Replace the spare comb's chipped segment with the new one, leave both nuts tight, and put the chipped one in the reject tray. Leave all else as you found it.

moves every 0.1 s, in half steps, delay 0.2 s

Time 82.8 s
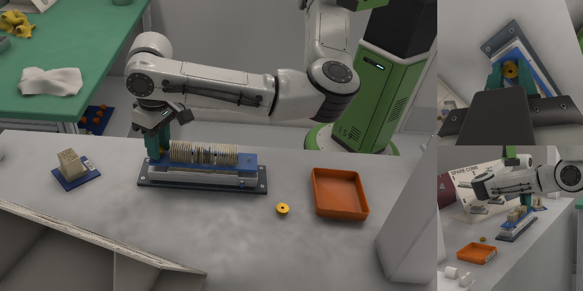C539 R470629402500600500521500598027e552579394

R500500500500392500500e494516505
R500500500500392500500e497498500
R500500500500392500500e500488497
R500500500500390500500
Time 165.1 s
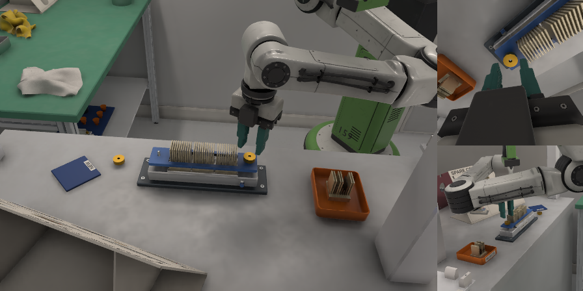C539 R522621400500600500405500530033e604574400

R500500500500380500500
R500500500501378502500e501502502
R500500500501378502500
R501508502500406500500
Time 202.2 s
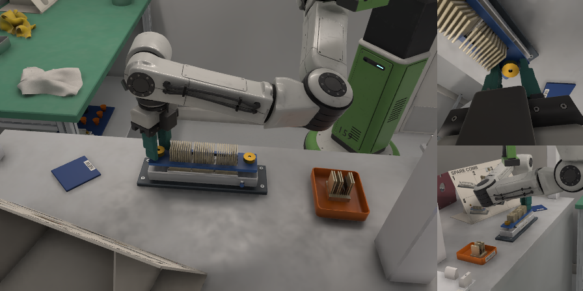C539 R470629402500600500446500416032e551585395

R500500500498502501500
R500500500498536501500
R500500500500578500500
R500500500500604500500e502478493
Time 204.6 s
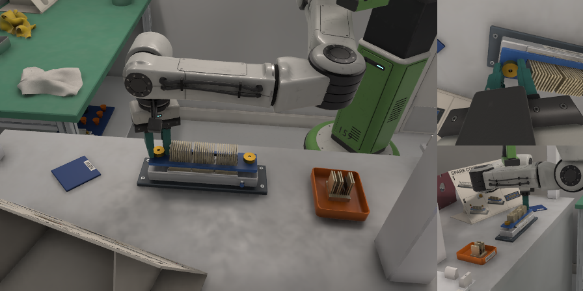C539 R470629402500600500600500504025e552569392

R500498500500610500500
R500498500500612500500
R500498500500610500500
R500498500500576500500
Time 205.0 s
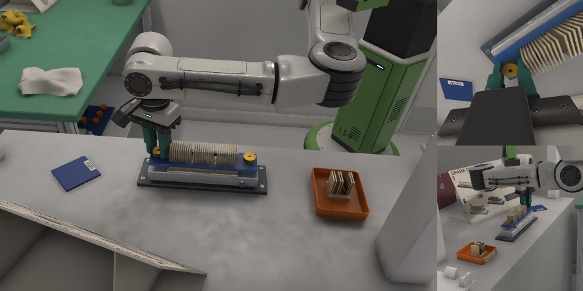C539 R470629402500600500579500439025e552569392

R500498500500532500500
hold
hold
R500498500500500500510
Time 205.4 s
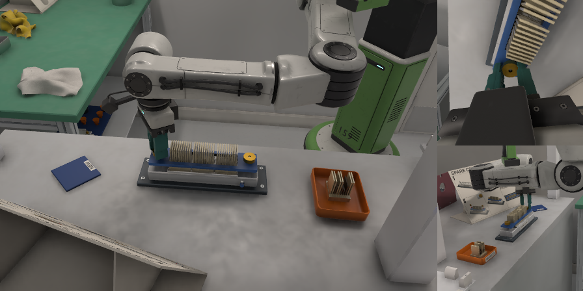C539 R470629402500600500546500411025e552569392

R500498500500500500508
hold
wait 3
R500494500
R500476500e500500500
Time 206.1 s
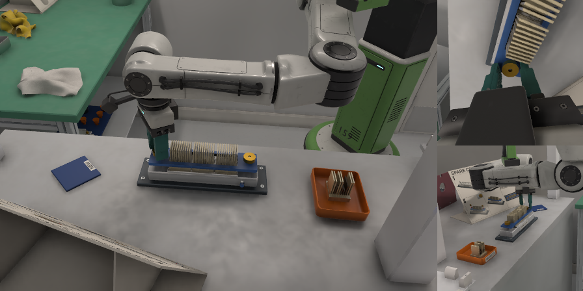C539 R470629402500600500546500411033e552569392

R500462500e500500500
R501462502e500500500
R500472500500482500500e496504501
R500486500500438500500e500498500
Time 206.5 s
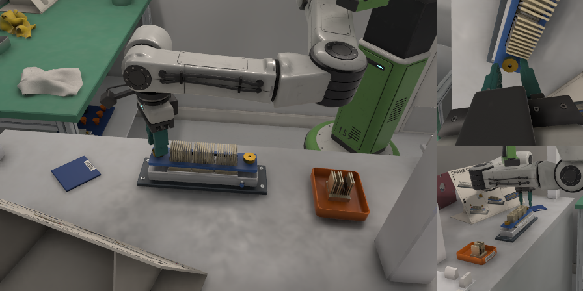C539 R470623402500600500546500411033e552569392

R500496500500398500500e500498500
R500500500500382500500
R500500500500380500500
R500500500500380500500e498510501
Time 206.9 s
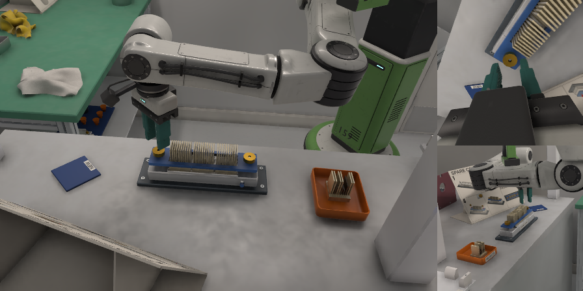C539 R470621402500600500583500444033e552570392

R501498502500378500500
R501500502500378500500
R500500500500380500500e498508501
R500500500500380500500
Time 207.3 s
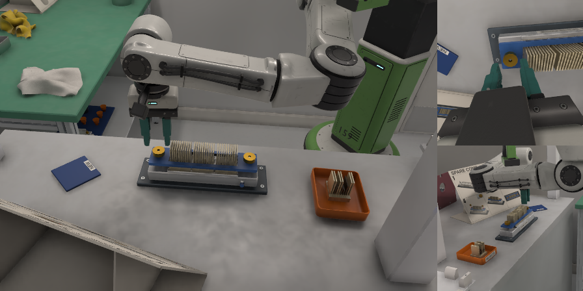C539 R470621402500600500596500528033e552573392

R500498500500380500500
R501500502500378500500
R500500500500378500500e495516504
R500500500500380500500
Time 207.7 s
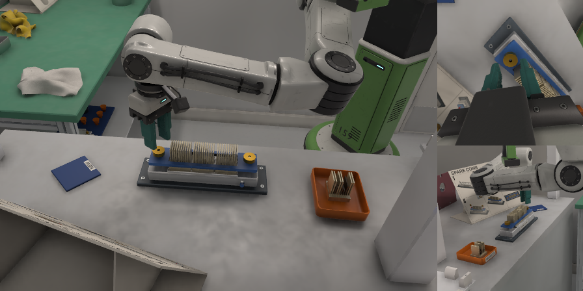C539 R470621402499600500541500591033e552576393

R500498500500380500500e497510503
R501500502500380500500
R500498500500378500500
R500500500501378502500e497520505
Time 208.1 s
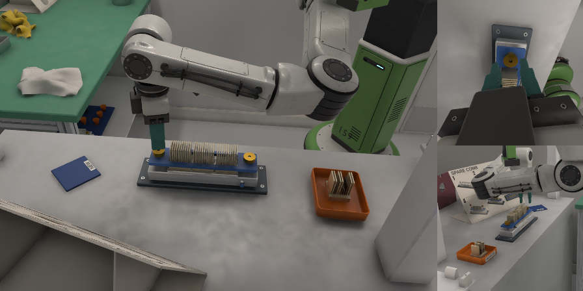C539 R470621402500600499447500585033e551578394

R500500500501380502500
R500498500500380500500
R500500503500380500500e495512504
R500500500500382500500e498502501
